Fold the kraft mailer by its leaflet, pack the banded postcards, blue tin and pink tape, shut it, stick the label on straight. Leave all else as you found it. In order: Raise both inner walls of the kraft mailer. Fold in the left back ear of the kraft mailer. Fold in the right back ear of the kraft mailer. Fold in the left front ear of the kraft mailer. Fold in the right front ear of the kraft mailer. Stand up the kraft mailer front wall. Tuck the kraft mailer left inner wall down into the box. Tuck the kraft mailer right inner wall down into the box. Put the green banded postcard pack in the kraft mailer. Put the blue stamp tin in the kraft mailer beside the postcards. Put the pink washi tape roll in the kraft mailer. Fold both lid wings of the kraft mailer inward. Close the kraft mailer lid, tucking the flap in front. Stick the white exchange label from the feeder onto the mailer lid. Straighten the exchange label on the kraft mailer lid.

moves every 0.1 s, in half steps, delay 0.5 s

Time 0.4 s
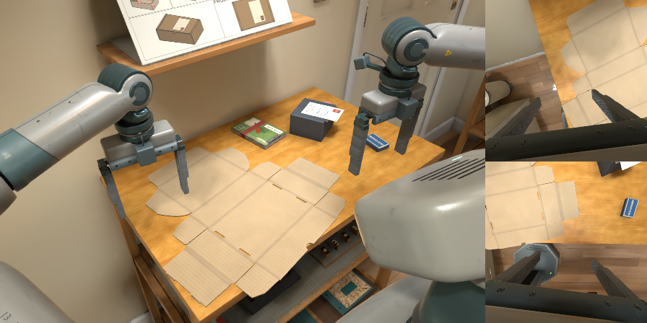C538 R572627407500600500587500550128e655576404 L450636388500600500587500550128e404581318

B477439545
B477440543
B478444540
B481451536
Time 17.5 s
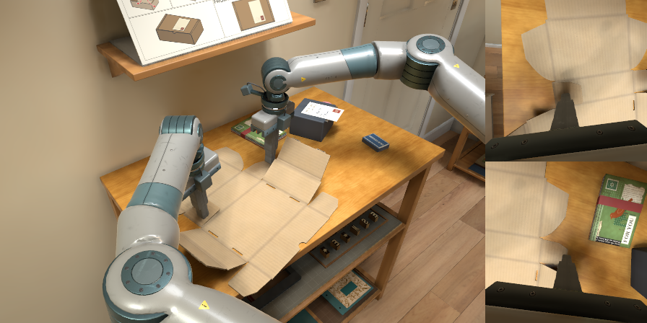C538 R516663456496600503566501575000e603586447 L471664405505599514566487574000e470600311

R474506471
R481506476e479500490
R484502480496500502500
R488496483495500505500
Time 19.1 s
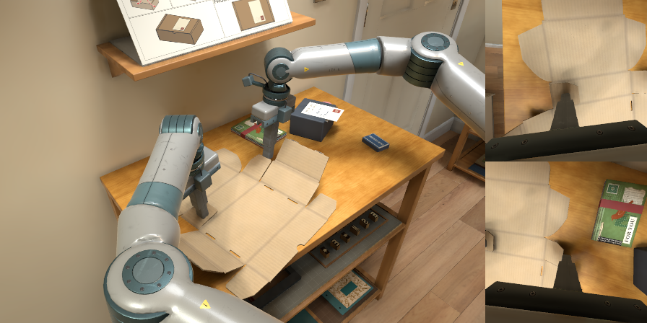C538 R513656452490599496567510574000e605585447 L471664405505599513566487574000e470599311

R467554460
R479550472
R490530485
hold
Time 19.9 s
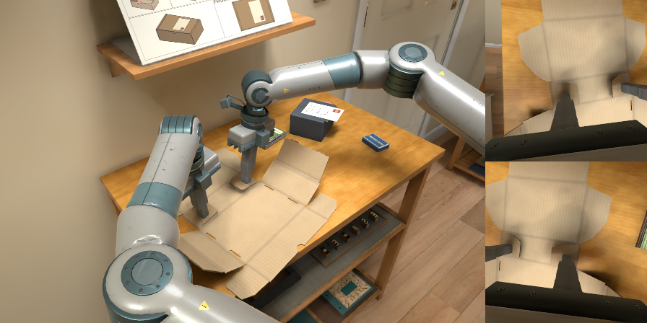C538 R497664435487599493566514574000e591589442 L471664405505599514566486574000e470600311

R500476496504500500500 L502476500500500504500
R500444498512502501540 L502444500499500512540
R503408508522502497540 L491410495495500523540
R508396519528502495540 L480396488491498527540
R514422533522500495524 L470422483492498521528e520444512
R515464541512500497500 L461464480
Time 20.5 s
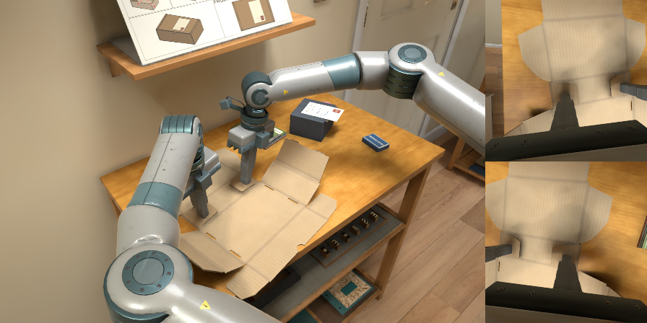C538 R497664435487599494566514574000e591589441 L471664405505599513566487574000e470600311

R511514543499500492500 L460516485494500499500
R506548536493500489496 L465548490489500491496
R503560522491500491500 L479560496491500491500
R501552508495500495500e480532498 L492552499
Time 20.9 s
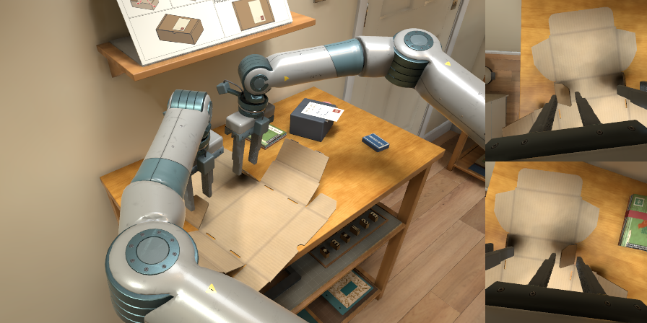C538 R497650437489599506566503575063e590580438 L469650405493599510567497574059e472591312

R502530500 L500530498
hold
L502502496500500500500
R502500500500500500470 L502500498500500500470
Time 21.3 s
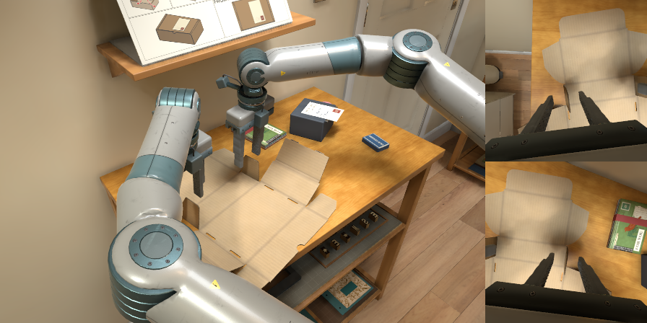C538 R499652444493600506567500575060e589580438 L462652402493600505566500575060e473590313

hold
hold
hold
R502496498500500502470 L502498498500500500470
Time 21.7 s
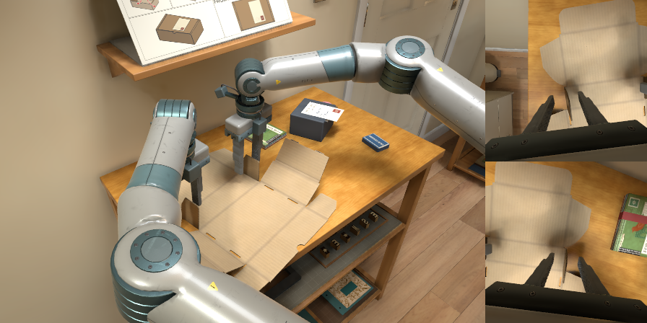C538 R499658444495600504567500575060e588584438 L462658402494600505567500575060e472594314

hold
hold
hold
hold
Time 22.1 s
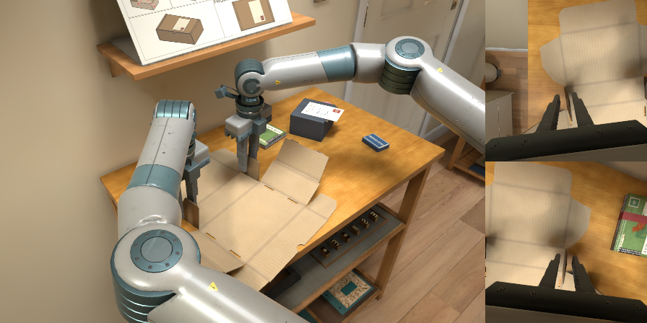C538 R499658444495600504567500575030e588584438 L462658402495600505567500575030e472594314

R502498498
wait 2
R505492495516500514500 L505492495512500515500
R511484493530500529500 L509484491526500531500
R517480488539500542500 L514480486537500542500
R518480486539498544500 L516480482539500542500e470480419
R518482484539498544500 L516482482539500542500e478482432
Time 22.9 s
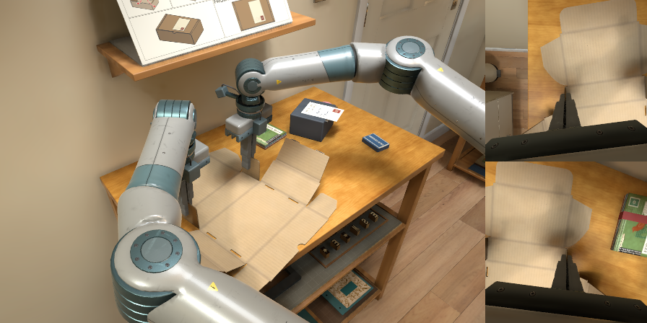C538 R499658444495600504567501574002e588584438 L462658402495600505567500574002e472594314

R520484484539498544500 L518484482539500544500
R522488481539498544500 L520486482539500544500
R524490481539498544500 L520488480539500544500
R524492481539498544500 L520492480539500544500
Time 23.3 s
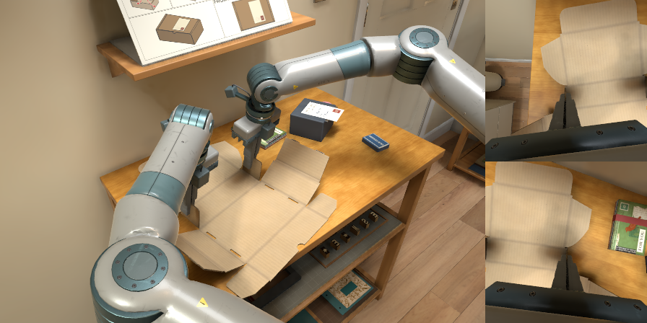C538 R500656443481597518567499574002e597578441 L463656401480597517567501575002e469591305

R524496481539498544500 L520494480539500544500
R522498481539500544500 L520496482539500544500e495546509
R522500481537500540500 L520498482537500542500e498548518
R514500486527500527500 L515498488526500529500
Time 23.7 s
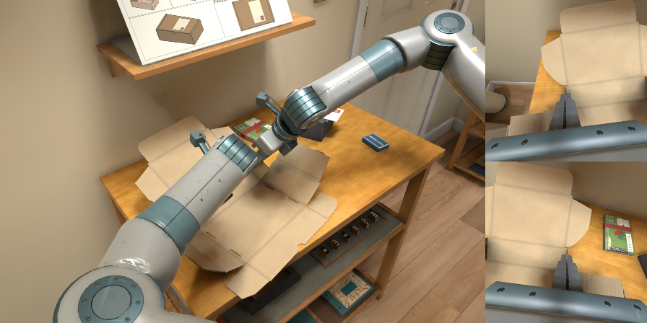C538 R503653440457581539567500575002e608573444 L466653398456581538567500575002e465589294

hold
R502500498504500504500
L502498500
hold
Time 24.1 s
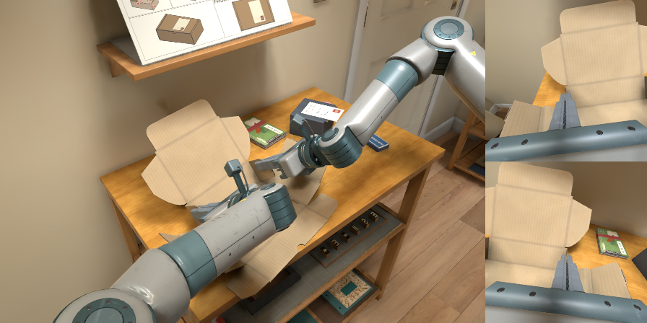C538 R507652437437556555566500575002e610579447 L470652395438556555567500574002e463595291

R502502498502500500506 L504500498500500500506
R511510491 L511508491
R520522484 L520520484
R526534479 L524532479
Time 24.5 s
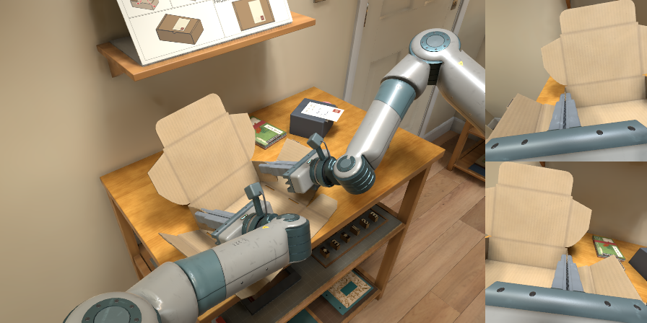C538 R509652435432541560566500575002e607584448 L471652394432541561567500575002e463599293

R524546479 L524544479
R518550484497498494500 L518548484
R513548490 L513546488e498526504
R507538495 L507536495e500516504
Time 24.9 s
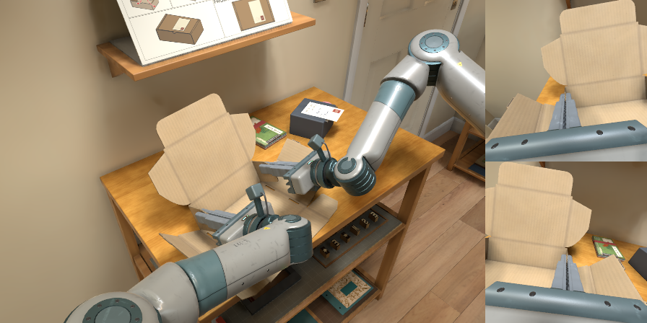C538 R509652435431539561566500575002e607585448 L472652393431540561566500575002e463599293

R500526500495500493500e498500498 L502524500495502495500e498502502
R497514506486500484500 L496512504486500486500
R491500511476500471500 L491500507475500473500
R491494513465500458500 L489494509463500460500
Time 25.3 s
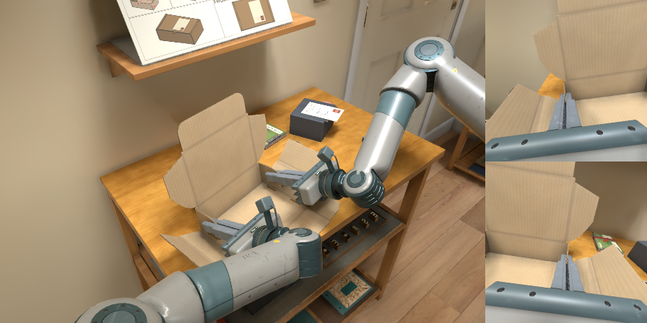C538 R513656431431538561566500575003e605589449 L476657390431539561566500575003e463603294

R489490513456502449500 L489490507454500451500e506424479
R487488514453502445500e521452491 L487488510452500447500
R486486514451502443500e504494500 L485488510449500444500
R486490516451502443500e478518499 L483490512449500444500
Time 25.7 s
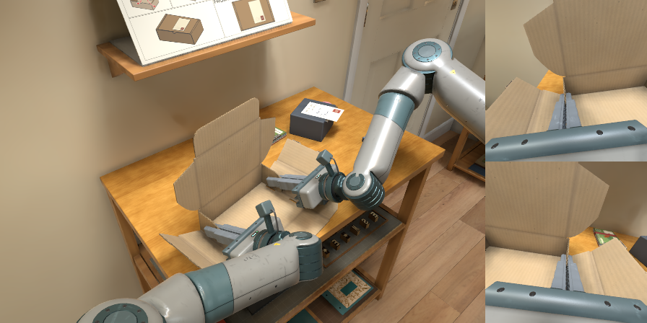C538 R514659431432544560566500575003e605590449 L476659389433544559566500575003e463604295

R486494516451502445500 L483494512449498446500
R486496514454500447500 L485496512452498449500
R487500514456500451500 L487500510456500451500
R489504511463500458500 L489502509461500458500
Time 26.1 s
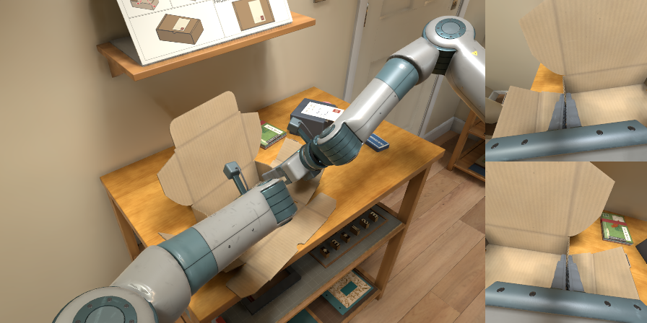C538 R511658433451575544566500575003e611577447 L474658391451575544567500575003e463593291

R493506507470500465500 L491504507470500465500
R496506504481500478500 L496506504480500480500
L498506502491500491500
hold
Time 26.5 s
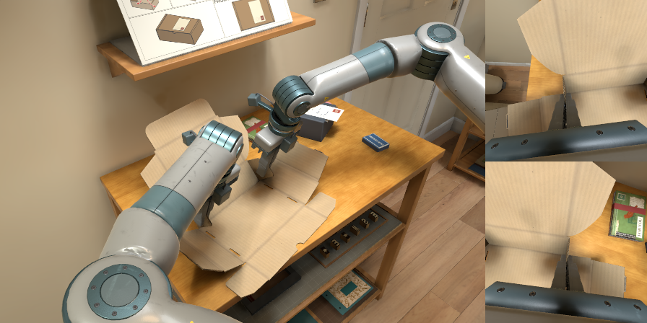C538 R508657436480596517566500575003e605580446 L471657394480596517567500575003e466588297

hold
hold
R502506498500500500521 L502506498500500500521
hold
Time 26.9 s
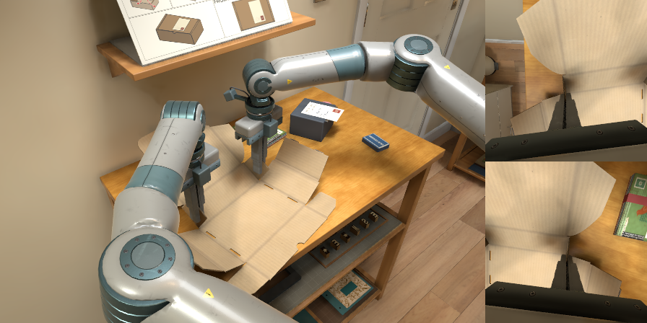C538 R507656437500600500566500575003e593584441 L469656395500600500567500575003e471591310

hold
hold
R502498500
hold
